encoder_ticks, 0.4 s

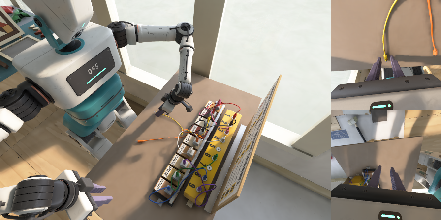R joints 99 76 -90 116 105 -85 -35, 400 -297 171, 7 25 -96, -97 26 0, 33. L joints 85 42 -105 105 110 -84 -113, 302 164 26, -50 -7 -86, 14 -99 0, 34. Torso joints 341. Base. Camera 655 -271 788, -35 49 -80, 84 53 -4
3175,2915,1029,3365,3239,1083,1653,33,3015,2525,851,3245,3302,1096,764,34,341,0,0,2048

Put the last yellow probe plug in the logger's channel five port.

3175,2915,1028,3364,3239,1083,1653,33,3001,2522,848,3236,3291,1105,757,0,341,0,0,2048
